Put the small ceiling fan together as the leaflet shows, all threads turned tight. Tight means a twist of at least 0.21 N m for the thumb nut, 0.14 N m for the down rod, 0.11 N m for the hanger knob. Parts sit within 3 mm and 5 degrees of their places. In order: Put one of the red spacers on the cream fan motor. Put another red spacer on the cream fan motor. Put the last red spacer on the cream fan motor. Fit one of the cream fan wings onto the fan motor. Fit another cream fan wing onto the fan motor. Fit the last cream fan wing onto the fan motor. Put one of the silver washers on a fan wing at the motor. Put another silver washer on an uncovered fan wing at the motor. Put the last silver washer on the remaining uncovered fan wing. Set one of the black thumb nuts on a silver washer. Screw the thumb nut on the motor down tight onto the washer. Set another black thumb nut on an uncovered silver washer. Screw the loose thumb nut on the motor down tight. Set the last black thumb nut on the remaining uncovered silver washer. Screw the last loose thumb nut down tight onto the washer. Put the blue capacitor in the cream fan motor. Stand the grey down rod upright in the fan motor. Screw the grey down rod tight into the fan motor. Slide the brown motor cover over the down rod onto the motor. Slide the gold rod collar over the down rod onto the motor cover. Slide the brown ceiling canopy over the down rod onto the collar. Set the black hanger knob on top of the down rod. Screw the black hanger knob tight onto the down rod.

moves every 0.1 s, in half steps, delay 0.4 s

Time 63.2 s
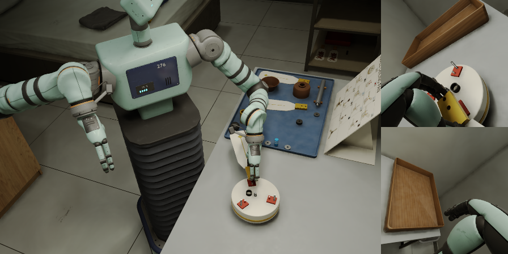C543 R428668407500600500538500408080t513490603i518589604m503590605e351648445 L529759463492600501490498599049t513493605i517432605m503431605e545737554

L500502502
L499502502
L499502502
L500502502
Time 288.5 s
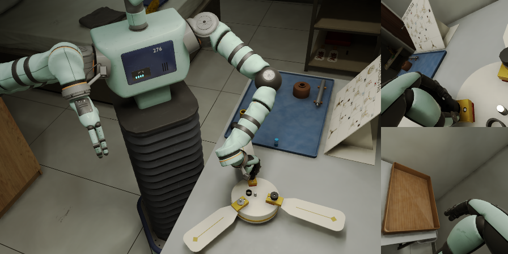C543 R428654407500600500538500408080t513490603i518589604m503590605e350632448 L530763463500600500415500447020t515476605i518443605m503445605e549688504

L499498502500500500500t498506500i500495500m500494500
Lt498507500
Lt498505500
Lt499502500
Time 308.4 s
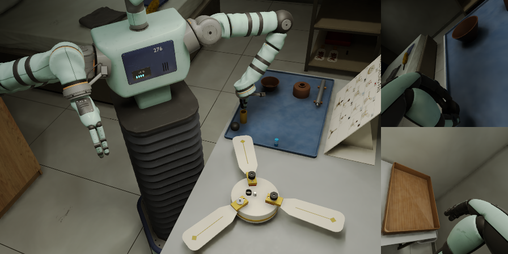C543 R428654407500600500538500408080t513490603i518589604m503590605e351632448 L534773576500600500507500400020t513479604i518446605m504446605e569672576

L538456427502452500500t502482495i499511497m500506498
L538462415502448500500t502480494i499512497m500507498
L533466406502448500500i499512496
L528468399502448500500i499513496
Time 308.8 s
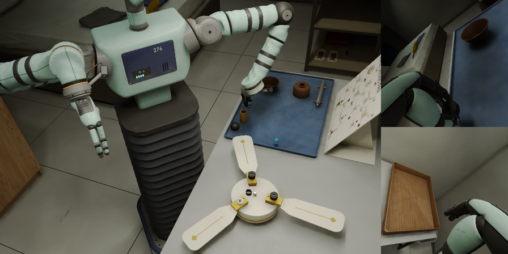C543 R428654407500600500538500408080t513490603i518589604m503590605e351632448 L540765568501600501532500405020t513479604i518446605m504446605e569662576

L519472395502450500500
L512474394500450500500
L505478400500452502500
L500484412502458501500
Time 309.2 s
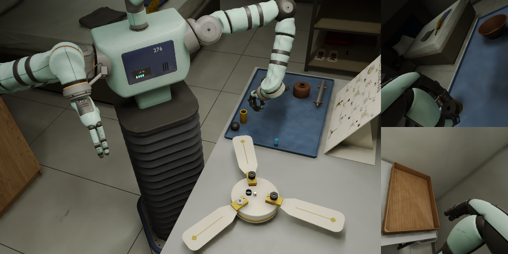C543 R428654407500600500538500408080t513490603i518589604m503590605e351632448 L548758548501600503566502425019t513478604i518446605m503446605e570659571

L498488429502468501500
L496490448500476500500
L496492472498486500500t502483495i499510496m500506497
L496496493t501486496i499509497m500505498
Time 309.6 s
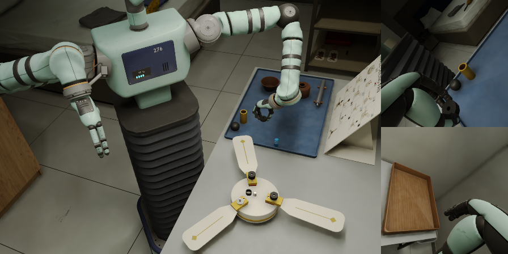C543 R428654407500600500538500408080t513490603i518589604m503590605e351632448 L549753525499600505588503453019t513478604i518446605m503446605e572662563

hold
hold
B501499500
B507493500
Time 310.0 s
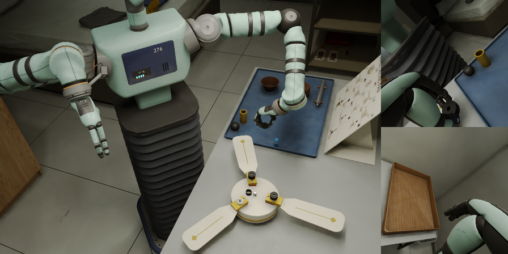C543 R428654407500600500538500408080t513490603i518589604m503590605e350632448 L549752518498600505593504464019t513478604i518446605m503446605e572664560

B518484501
B528475502
B532472502
B529474502
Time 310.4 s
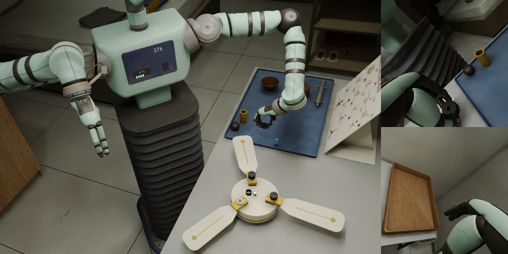C543 R428653407500600499538500408080t513490603i518589604m503590605e350632446 L549752517497600504593504463020t513478604i517446605m503446605e572664559

B519483501
hold
hold
hold
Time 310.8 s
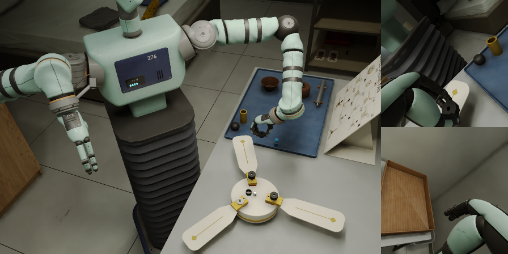C543 R422655387500600500538500408080t513490603i518589604m503590605e345632430 L542752500498600505593504464020t513478604i517446605m503446605e566664543

hold
hold
hold
hold
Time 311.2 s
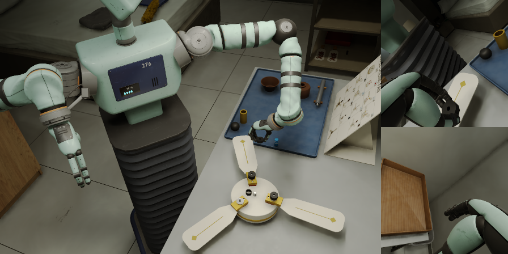C543 R423653389500600499539499408080t513490603i518589604m503590605e344631428 L542752501498600504593504464020t513479604i517446605m503446605e565663543

hold
hold
hold
L496496484500492500500
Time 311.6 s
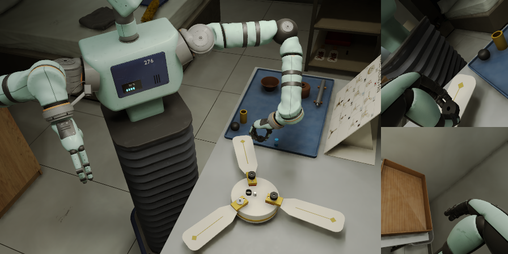C543 R422654386500600500538500408080t513490603i518589604m503590605e344632428 L542752498498600505593504464020t513479604i517446605m503446605e565664541

R500500498 L492494455500482502500t500486496i500509497m501504498
L487492435502474502500
L483490424502468502500
L474488412500460502500
